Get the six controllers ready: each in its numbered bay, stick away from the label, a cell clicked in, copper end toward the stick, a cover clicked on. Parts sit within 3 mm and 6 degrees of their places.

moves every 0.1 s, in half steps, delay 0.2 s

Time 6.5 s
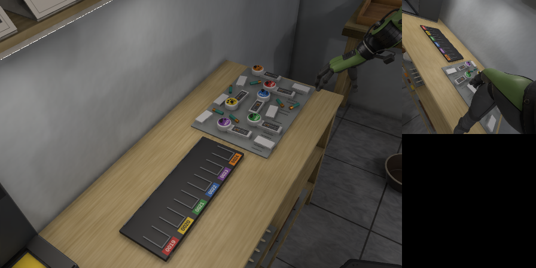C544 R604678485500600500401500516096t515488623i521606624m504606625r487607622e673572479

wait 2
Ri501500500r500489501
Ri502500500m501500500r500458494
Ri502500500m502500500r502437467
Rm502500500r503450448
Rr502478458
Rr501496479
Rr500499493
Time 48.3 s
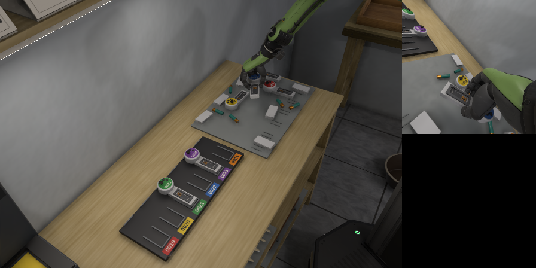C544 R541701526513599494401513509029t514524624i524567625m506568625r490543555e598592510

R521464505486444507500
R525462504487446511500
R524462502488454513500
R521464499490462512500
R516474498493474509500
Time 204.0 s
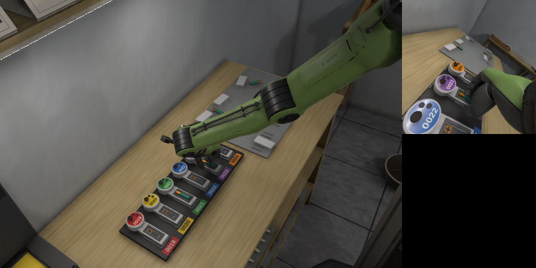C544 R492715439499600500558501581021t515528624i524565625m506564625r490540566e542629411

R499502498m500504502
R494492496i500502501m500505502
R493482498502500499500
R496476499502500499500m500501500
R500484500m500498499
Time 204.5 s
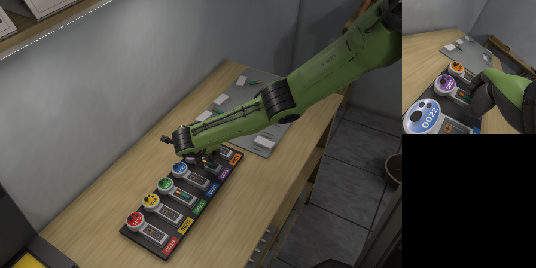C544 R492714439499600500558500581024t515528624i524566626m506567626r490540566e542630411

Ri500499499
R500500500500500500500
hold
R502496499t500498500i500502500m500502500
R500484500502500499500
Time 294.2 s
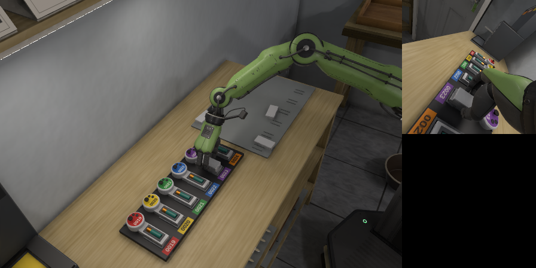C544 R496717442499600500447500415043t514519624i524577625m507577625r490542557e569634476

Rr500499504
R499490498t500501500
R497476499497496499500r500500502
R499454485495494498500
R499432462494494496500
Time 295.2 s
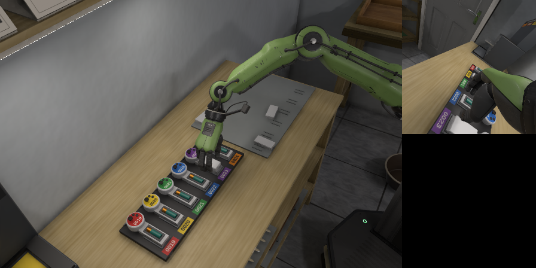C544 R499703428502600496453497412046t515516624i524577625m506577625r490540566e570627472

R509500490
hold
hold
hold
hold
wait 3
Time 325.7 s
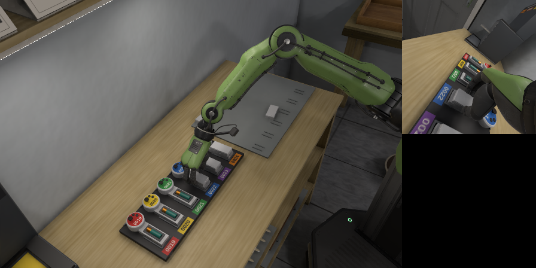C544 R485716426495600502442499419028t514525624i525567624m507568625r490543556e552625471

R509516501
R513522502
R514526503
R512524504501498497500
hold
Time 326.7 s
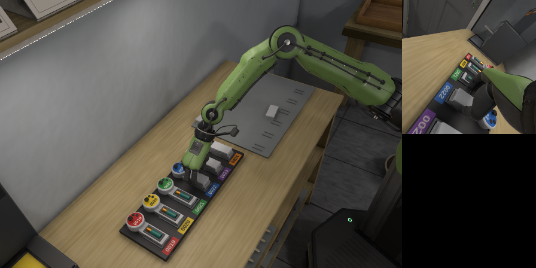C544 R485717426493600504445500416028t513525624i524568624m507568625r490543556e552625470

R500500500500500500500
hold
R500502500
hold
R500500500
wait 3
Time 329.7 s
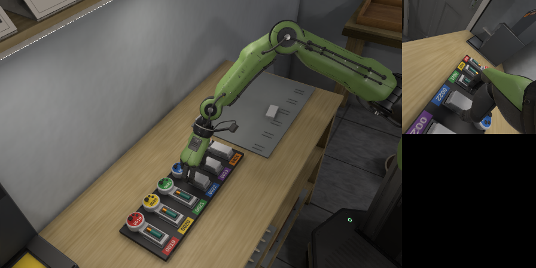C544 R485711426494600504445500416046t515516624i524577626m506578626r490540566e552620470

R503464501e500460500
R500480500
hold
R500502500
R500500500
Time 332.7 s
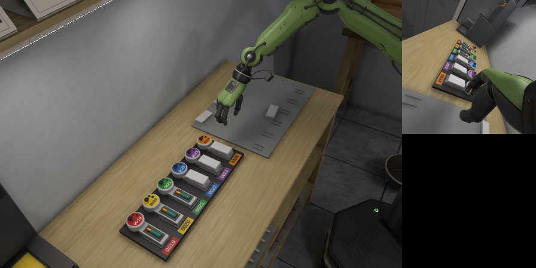C544 R514700479495600505427500432046t515516624i524577626m506578626r490540566e590609507

R481482528495508517500
R470466558491516529500
R462454582489524540500
R461450597489530546500
R466454604489534546500
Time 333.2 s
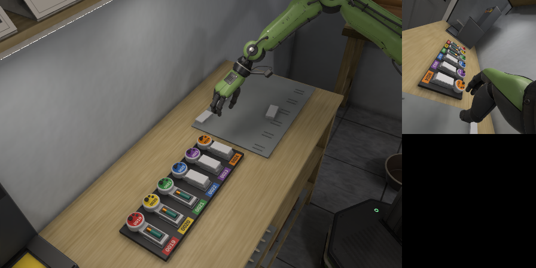C544 R509695488480598502422485439046t515516624i524577626m506578626r490540566e594611514

R473464606490540544500
R479472606490544542500
R486482603490546538500
R491492599491550533500
R495508591489554528500
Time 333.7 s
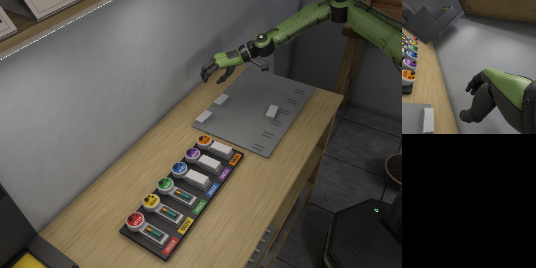C544 R500684517443582507420447471046t515516624i523577626m506578626r490540566e611629535

R495522580486554520500
R495538562483556511500
R489548540479556501500
R481554513477554489500
R476552492472548481500
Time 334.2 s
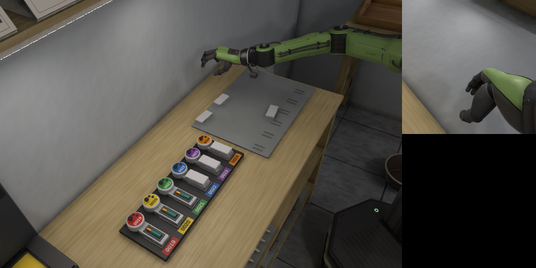C544 R498688538437573526427433514046t515516624i523577626m506578626r490540566e619663537

R473542467468540471500
R474532448467532463500
R476520422465520457500
R480510403465510457500
R488500402471500462500
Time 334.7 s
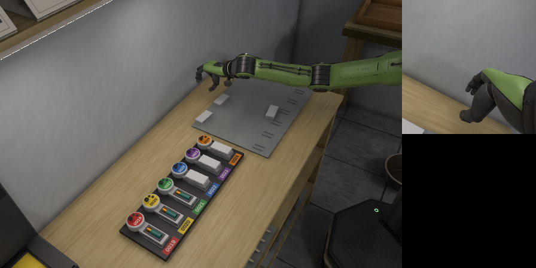C544 R492703531471593521430464561046t515516624i523577626m506578626r490540566e599685511

R495494417478494470500
R498492441487494481500
R498494465492496490500
R498498484496498495500
hold
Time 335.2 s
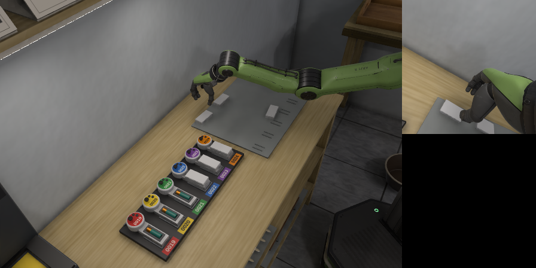C544 R491703509498600502424497565046t515516624i523577626m506578626r490540566e582677490

R500500500
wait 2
R500510500
R500524500
R500546500
R501562502
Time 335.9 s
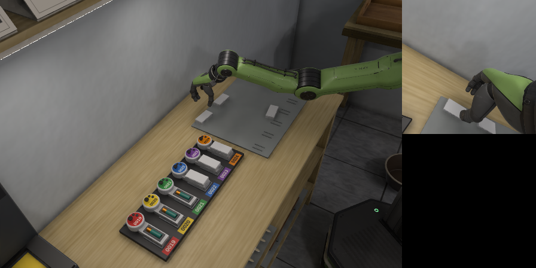C544 R491704507500600500423500564046t515516624i523577626m506578626r490540566e581676489

R500564500500500500500
R500556500
R500540500
R502526499
R499512498
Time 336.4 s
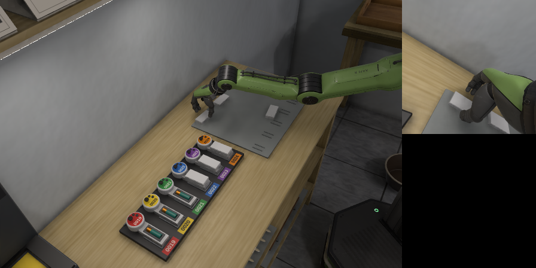C544 R490718507500600500423500564046t515516624i523577626m506578626r490540566e583680488

R499506498
R500502500
hold
hold
hold
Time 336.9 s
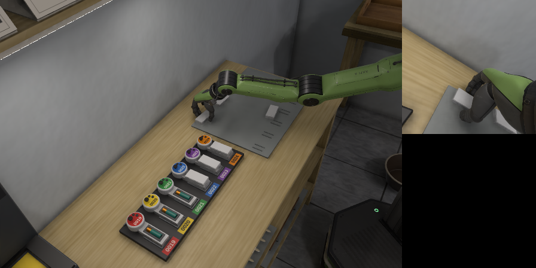C544 R491722507500600500423500564046t515516624i523577626m506578626r490540566e584682488

Rt500505500i500495500m500494500
hold
Ri500494500m500494500
Rt500504500i500494500m500494500
Ri500494500m500494500
Rt500504500i500494500m500494500
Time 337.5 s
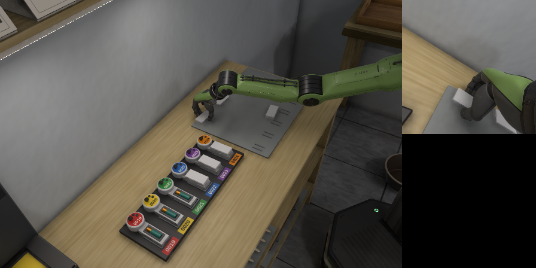C544 R491722507500600500423500564035t515521624i523571626m506571626r490540566e584682488

Rt501506499i500496499m500496498
Rt502521495i499491497m500491496r500500498
Rt504535488i498484495m499485493r500500497
Rt504539484i498482493m499483492
R500496500t504539484i497480493m499481492r500500497
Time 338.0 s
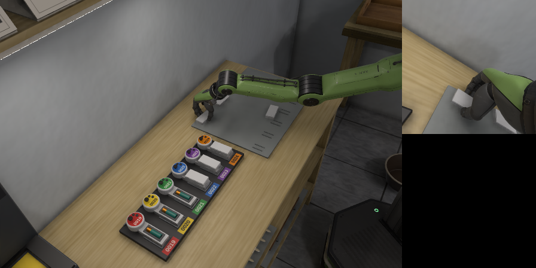C544 R491722507500600500423500564029t515523624i524567625m506567625r490540565e584682488

R500490500r500500497
R500474500
R500454500r500500497
R500432506501502504500
R500418523505502509500
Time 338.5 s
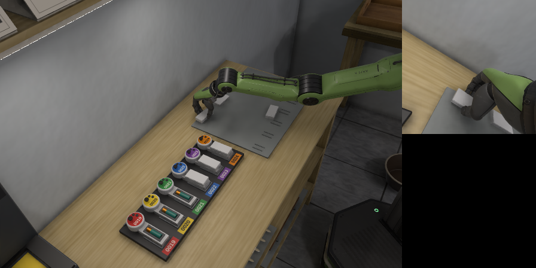C544 R491718507500600500423500564028t515524624i523567625m505567625r490540560e583681488

R500432551514502520500r500501498
R500470583522502537500
R505494594527498545500
R512494585530488547500t503538484r500501499
R521488563529478545500
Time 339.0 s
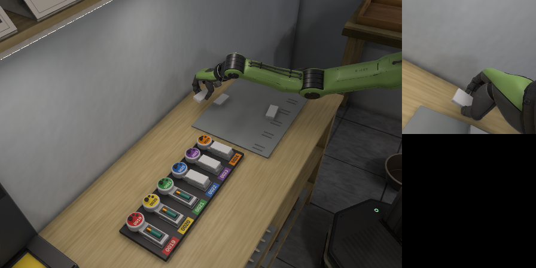C544 R490704521480597513427476564028t515524624i523567625m505567625r490541557e588681497

R527480544528468541500
R529472526524460532500
R529464509523452523500
R528462490519446512500
R525464470516444503500
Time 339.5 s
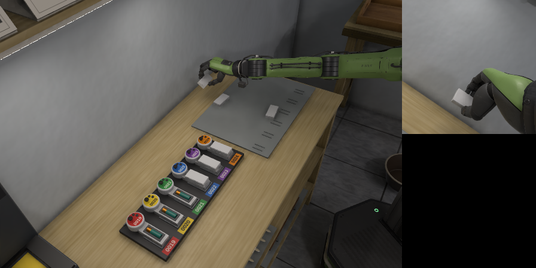C544 R494697535441578524430437533028t515524624i523567625m505567625r490542556e611682524

R521470454514444493500
R519476442511446483500
R520484431510448475500
R521494424509450471500
R522502420509454465500
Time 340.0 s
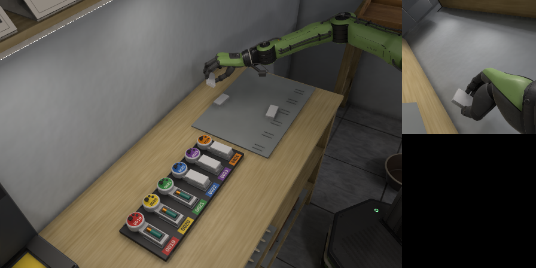C544 R500689523438578502422439485028t515524624i523567625m505567625r490542556e619652540

R525508416509458461500
R529516415510460458500
R535522415510464456500
R535524421510470456500
R533522433509476461500
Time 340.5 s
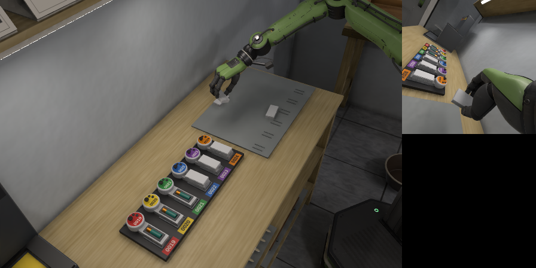C544 R509693500471595490420470448028t515524624i523567625m505567625r490542556e606623531

R528518449507482472500
R521512469504490482500
R512506485502494489500
R504500494
hold
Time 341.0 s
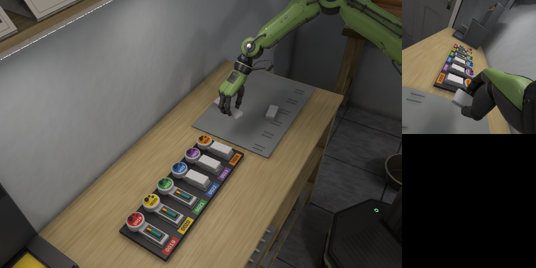C544 R517698486500600494425496433028t515524624i523567625m505567625r490542556e595613516

hold
hold
B504500504
B514500514
B528501528
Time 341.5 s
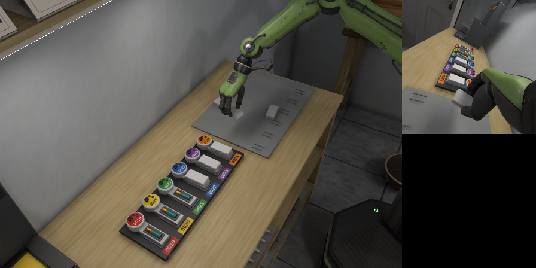C544 R518698486501600494426497433028t515524624i523567625m505567625r490542556e594612514

R493504494 B542502543
B552503553
B557503556
B558503556
R502498499 B554503552
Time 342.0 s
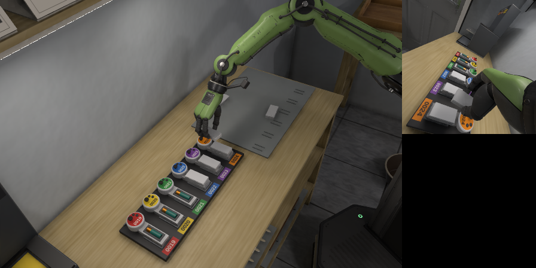C544 R497698459501600494434496425028t515524624i523567625m505567625r490542556e570612496

B546502545
B534502532
B520501519
R505496507
Rt502538484r500501499
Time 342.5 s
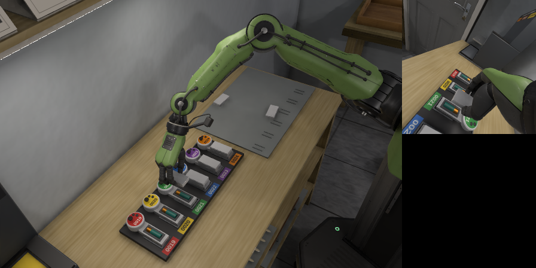C544 R471699413503600495448497414028t515524624i523567625m505567625r490542556e536612462

hold
hold
hold
hold
hold
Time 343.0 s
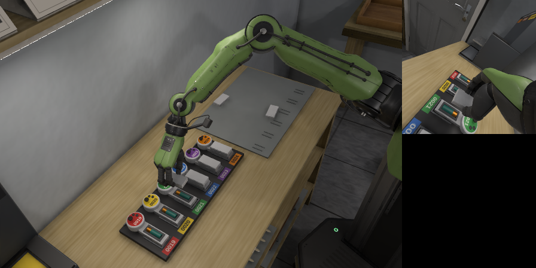C544 R470698411502600495449497414028t512525624i523567625m505568625r490543555e534612461

R508512499499502498500t506538484
R514528497499506498500
R518550496504510501500
R519564495508512504500
R516558496508512505500
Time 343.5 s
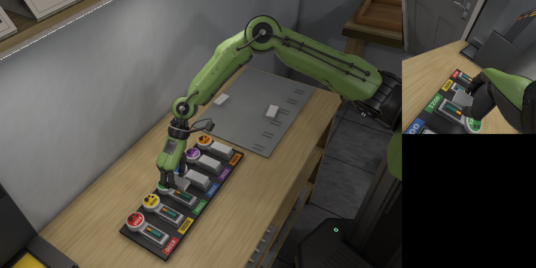C544 R472702411503600495446497416028t513525624i523567625m505568625r490543555e534613461

R508540497508508505500
R501522497508504504500
R499510498
R500504500501502502500
hold
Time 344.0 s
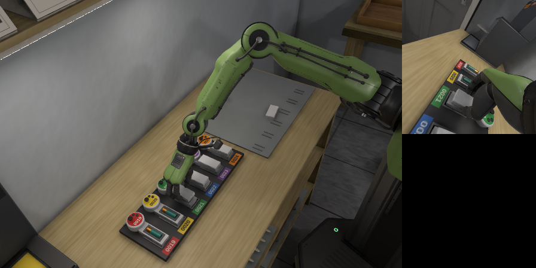C544 R474714410499600502440501420028t513525624i523567625m505567625r490543555e532616458

R500498500500500500500
hold
hold
R502504499503498501500
R504508499503496503500
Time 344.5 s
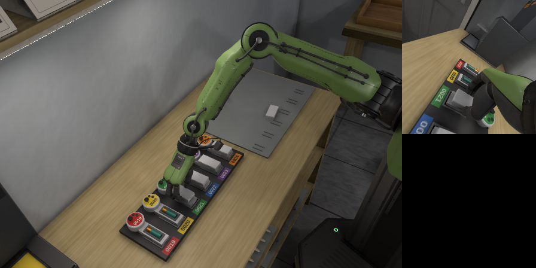C544 R474714410499600502440501420028t513525624i523567625m505567625r490543555e532616458

R503508497505498502500
R501508497t507538484
R504510501503500501500
R508512504
R510514505
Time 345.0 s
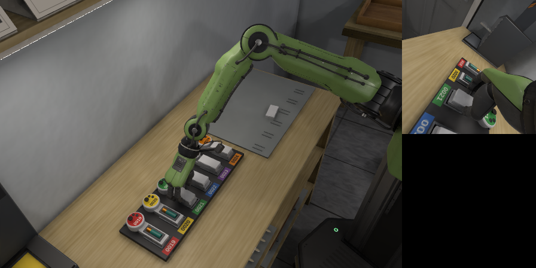C544 R474716410497600505441502419028t513525624i523567625m505567625r490543555e531616456

R513516506
hold
hold
R504508501
R499502498
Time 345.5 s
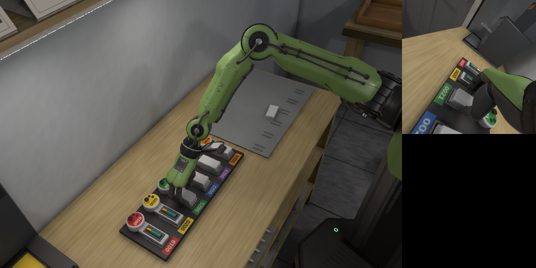C544 R475716410495600505441501419028t513525624i523567625m505568626r490543555e532616457

R497502499
hold
hold
R497504499
R497504497503500501500
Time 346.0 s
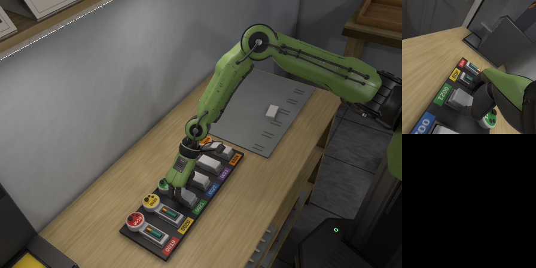C544 R475716410497600505441502419028t514525624i523567625m505568625r490543555e531616456

R497502497
hold
R497504499504498499500
R500502500504494501500
R501502502504494501500
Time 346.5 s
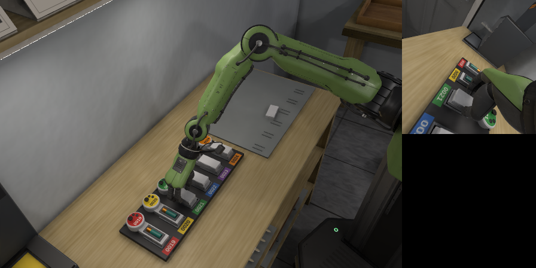C544 R474716409496600506442503419028t514524624i523566625m505567625r490543555e531616455

R502504506502496499500
R504504505497502499500
R504504505494506500500
R504504505496506499500
R504504505497506499500
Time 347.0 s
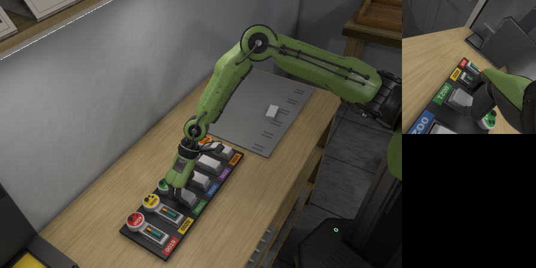C544 R475716410496600507444503418028t515524624i523567625m505567625r490543555e531615455

R501504504497508499500
R501502502496508499500
R500502500497508499500
R499504498
R499504498502498499500
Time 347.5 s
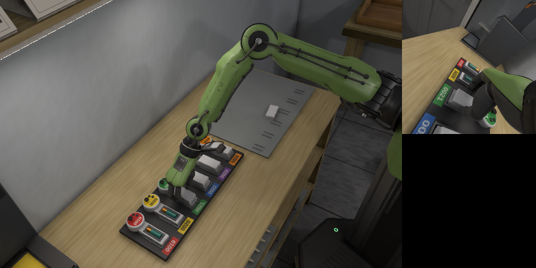C544 R475716410496600503439500421028t513524624i523566625m506568626r490543555e532616458

R500504500504492501500
R505508502504494501500
R510512505
R513516506
R514520508
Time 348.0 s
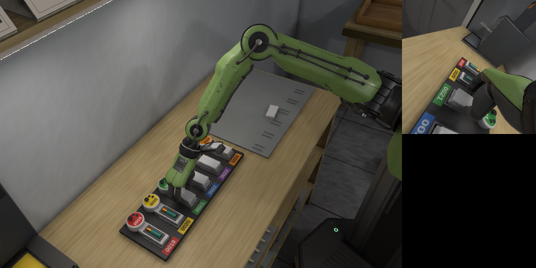C544 R475716410496600505441502420028t514524624i523567625m505567625r490543555e531616456

R513520506
R512518504501498496500
R505510502
R500504500
R497504499
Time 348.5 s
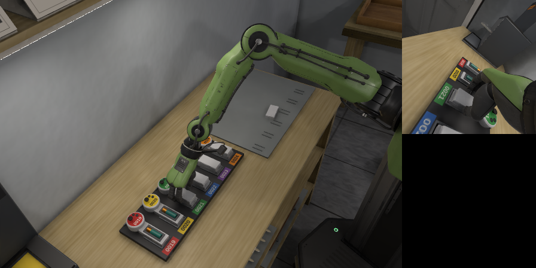C544 R475717410495600505441501419028t513525624i523567625m505568626r490543555e532616457

R500504500
hold
hold
R500500500500500500500
Rt505537485
hold
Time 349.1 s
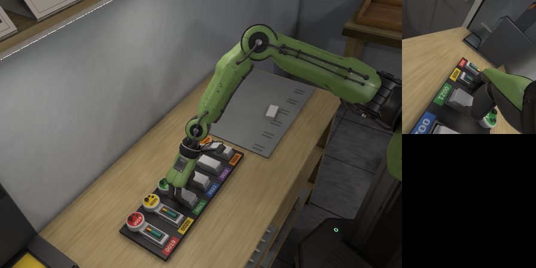C544 R475716410496600505441502419028t513525624i523567625m505568626r490543555e532616457

hold
Rt504532488i499482495m500482493
Rt502514497i500492499m500492498
Rt500499500i500501500m500501500
Rt500499500i499502500m499502500
R500502500t500498500i499504500m500503500
Rt500497500i499504500m500504500
